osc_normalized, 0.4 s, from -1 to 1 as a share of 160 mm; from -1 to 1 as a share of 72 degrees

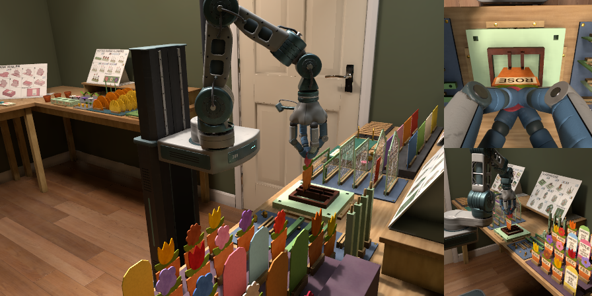R 419 29 159, 4 0 -100, 71 70 3, 3, tips 0 -11 157, 11 0 157, 0 11 157, -12 0 157. Base. Camera 868 -980 552, -58 75 -32, 80 60 -4

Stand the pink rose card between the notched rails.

[0.000, -0.001, -0.077, 0.000, 0.000, 0.000, 1.00, 0.000, 0.000, 0.000, 0.000, 0.000, 0.000, 0.000, 0.000, 0.000, 0.000, 0.000, 0.000, 0.000, 0.000, 0.000]
